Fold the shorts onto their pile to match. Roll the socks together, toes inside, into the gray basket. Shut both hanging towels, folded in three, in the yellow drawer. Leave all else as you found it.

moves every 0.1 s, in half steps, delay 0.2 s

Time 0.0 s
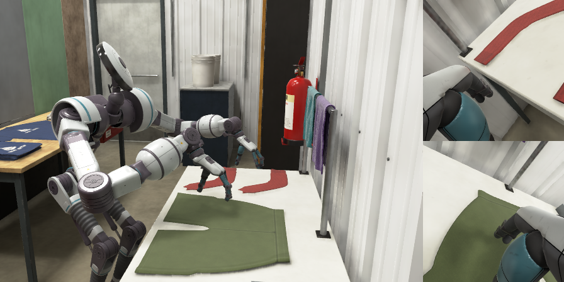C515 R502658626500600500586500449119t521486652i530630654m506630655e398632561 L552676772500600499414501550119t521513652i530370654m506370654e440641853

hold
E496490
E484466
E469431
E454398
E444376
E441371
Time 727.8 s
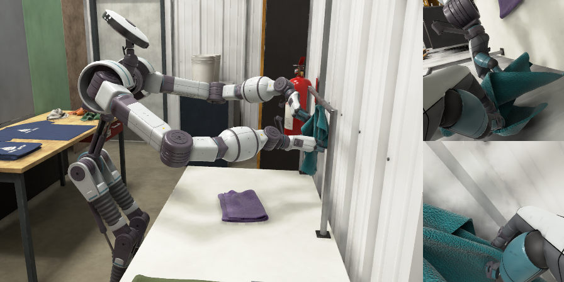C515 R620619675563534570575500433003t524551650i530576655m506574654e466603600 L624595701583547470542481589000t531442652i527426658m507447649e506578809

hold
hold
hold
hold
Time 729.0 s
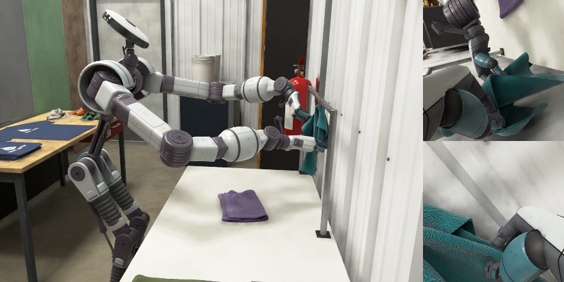C515 R620619675563534570575500433003t524551650i530576655m506574654e466603600 L624595701583547470542481589000t531442652i527426658m507447649e506578809

hold
hold
hold
hold
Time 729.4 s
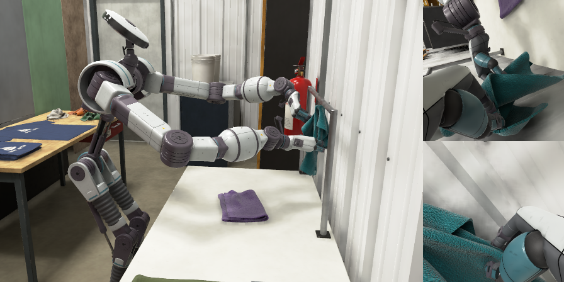C515 R620619675563534570575500433003t524551650i530576655m506574654e466603600 L624595701583547470542481589000t531442652i527426658m507447649e506578809

hold
hold
R504504500494500496500
R504504500488498492500
R502504502486496488500
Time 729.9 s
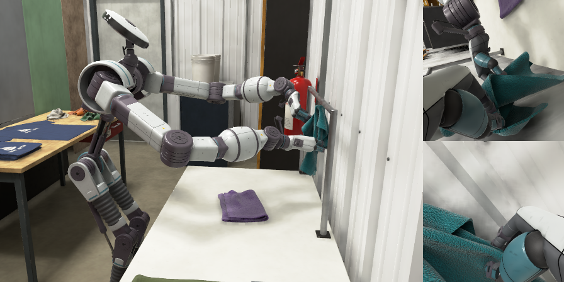C515 R620619675563534570575500433003t524551650i530576655m506574654e466603600 L624595701583547470542481589000t531442652i527426658m507447649e506578809

R504502500486494488500
R502504500486494488500
R504502500486496488500
R502504502484496488500
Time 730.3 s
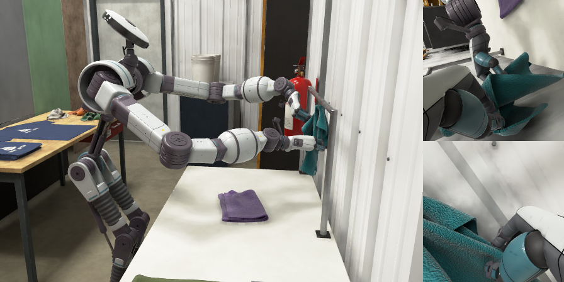C515 R620619675563536569576489436003t525551650i530576655m506574654e465605600 L624595701583547470542481589000t531442652i527426658m507447649e506578809

R504500500484496488500
R504500498484494486500
R504504500484494486500
R502504500484494486500
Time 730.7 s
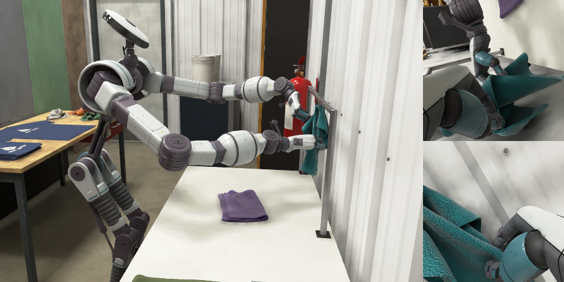C515 R620619675564538567576476440003t525551650i530576655m506574654e464607601 L624595701583547470542481589000t531442652i527426658m507447649e506578809

R504500502484494486500
R502502502482494484500m500490496e494518508
R502502502480494484500
R502502500480494484500
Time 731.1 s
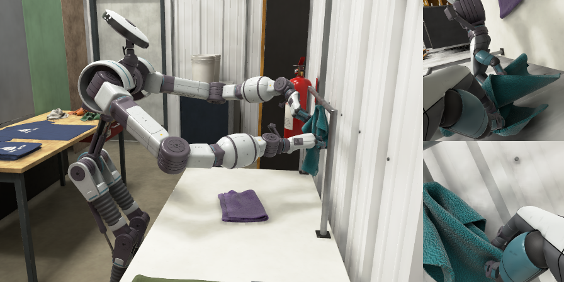C515 R620618675565539565576462447003t525551650i530576655m506574654e463611602 L624595701583547470542481589000t531442652i527426658m507447649e506578809

R504500500480492484500
R504502500480492482500t500523490
R504498500478492480500
R502504502478492480500
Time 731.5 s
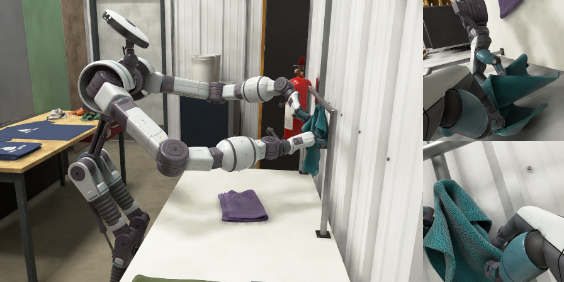C515 R620618675567540563573447457003t526551650i530576655m505573654e462614604 L624595701583547470542481589000t531442652i527426658m507447649e506578809

R502500500478492482500
R502502498476492482500
R504498498474492482500
R502502500474490482500
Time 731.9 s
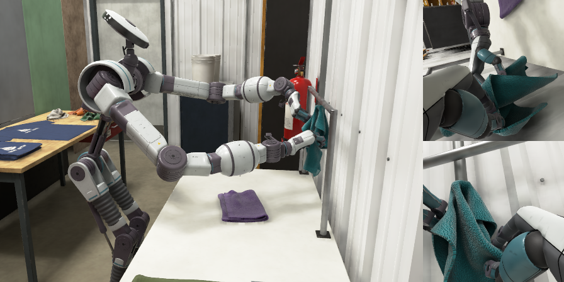C515 R620618674568541560567432471002t526552650i530576655m505573654e460622609 L624595701583547470542481589000t531442652i527426658m507447649e506578809

R502498500474490480500
R502500500472490480500
R504498500472490480500
R504496498472490480500m501491496
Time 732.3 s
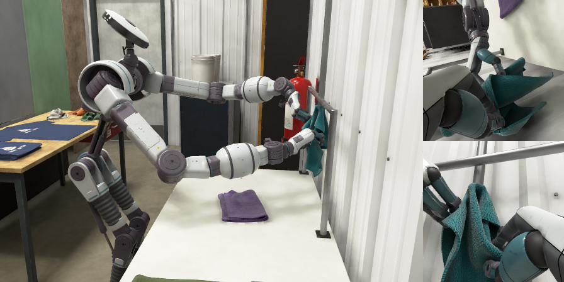C515 R620617674570543557558419489002t527552650i530576655m506572654e459627616 L624595701583547470542481589000t531442652i527426658m507447649e506578809

R502498500472488480500
R502498498470488480500i499476491e510502520
R502496500470488480500
R504498498470490480500
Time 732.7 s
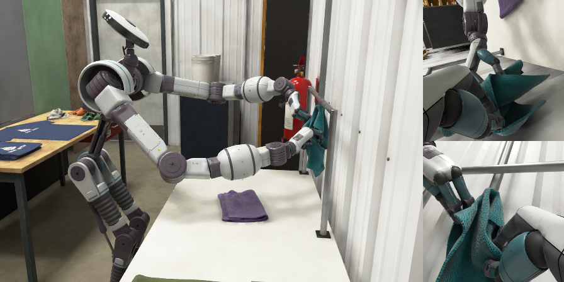C515 R620616673573543553546412509002t528552650i530576655m506572654e460630621 L624595701583547470542481589000t531442652i527426658m507447649e506578809

R504496498472490482500t497523490i499475490
R504500500480492488500
hold
Rm500491496
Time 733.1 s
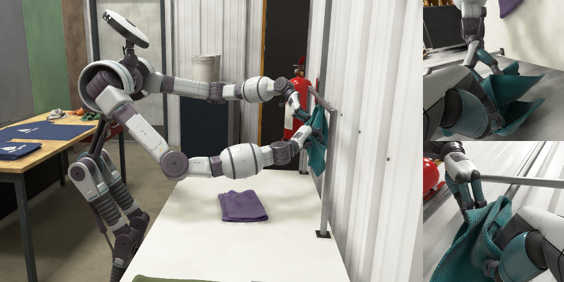C515 R620614673575543550532410531001t529552650i530576655m506571654e463628623 L624595701583547470542481589000t531442652i527426658m507447649e506578809

hold
hold
R502502500488496494500t497523490
R502498500476490486500
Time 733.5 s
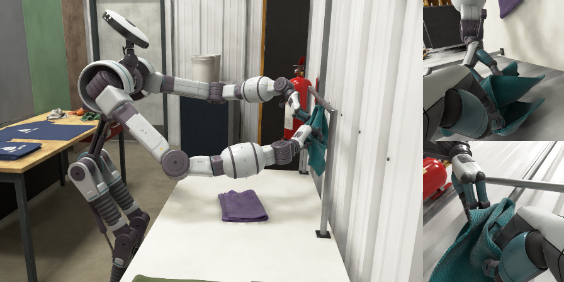C515 R620614673575544549529411534001t529552650i530577655m505571654e464628623 L624595701583547470542481589000t531442652i527426658m507447649e506578809

R504496498468488484500
R504498498466486484500
R502496498466486484500
R502496498468486484500i499474490
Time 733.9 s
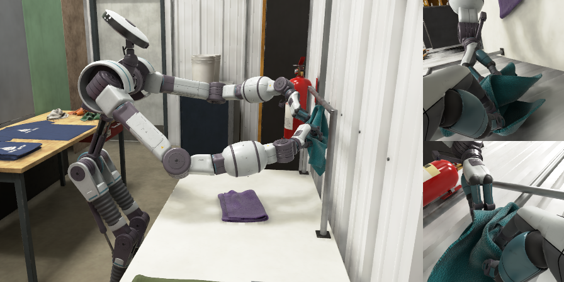C515 R620613673576544547521414547001t529552650i530577655m505571654e465625622 L624595701583547470542481589000t531442652i527426658m507447649e506578809

R502496498468488484500
R504496498468488484500t496523490
R504498498470488486500
R504496498470486486500m501492496
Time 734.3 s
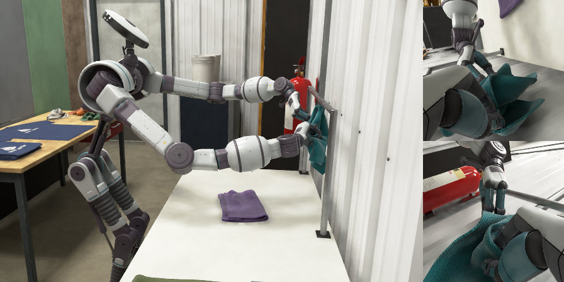C515 R620611672578545544506425566000t530553650i529577655m505570654e469619620 L624595701583547470542481589000t531442652i527426658m507447649e506578809

R502496500470488486500
R502496500470488486500
R502500498472488488500
R504498496472488488500
